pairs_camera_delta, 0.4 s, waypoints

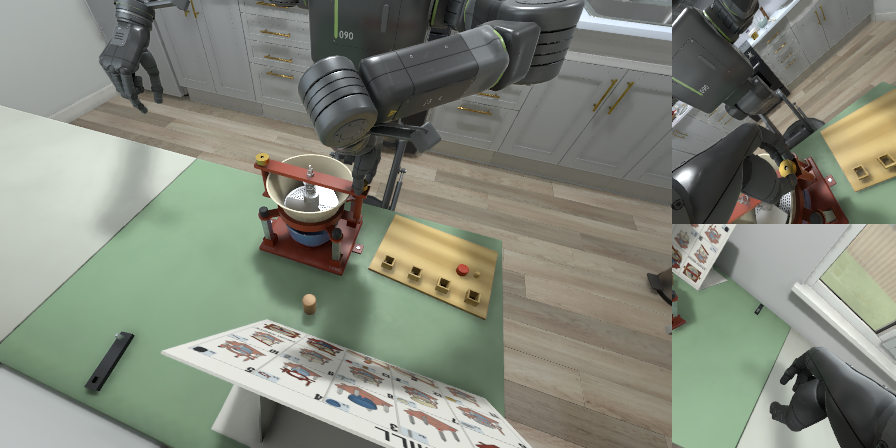R -398 -260 638, -3 65 76, -33 71 -62, 16, tips 15 25 124, 15 69 125, 7 44 74, -10 40 66, -21 39 60. L 46 -75 536, -4 64 76, -36 71 -61, 17, tips 16 -31 124, 24 -63 125, 5 -63 125, -11 -43 56, -22 -42 51. Base. Camera 562, 3 -65 -76

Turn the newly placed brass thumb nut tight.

R: position x=+0 y=+0 z=+0 rotation rx=-0.1 ry=+0.0 rz=+0.0 grip=+1 thumb thumb_x=+0 thumb_y=+0 thumb_z=+0 index index_x=+0 index_y=+0 index_z=+0 middle middle_x=+0 middle_y=+0 middle_z=+0 ring ring_x=+0 ring_y=+0 ring_z=+0 little little_x=+0 little_y=+0 little_z=+0 | L: position x=+0 y=+0 z=+1 rotation rx=-0.2 ry=+5.3 rz=+5.8 grip=-15 thumb thumb_x=-2 thumb_y=-12 thumb_z=-4 index index_x=-1 index_y=+6 index_z=-2 middle middle_x=+1 middle_y=+5 middle_z=-2 ring ring_x=+0 ring_y=+0 ring_z=+0 little little_x=+0 little_y=+0 little_z=+0 | base forward=+0 left=+0 turn_left=+0.0
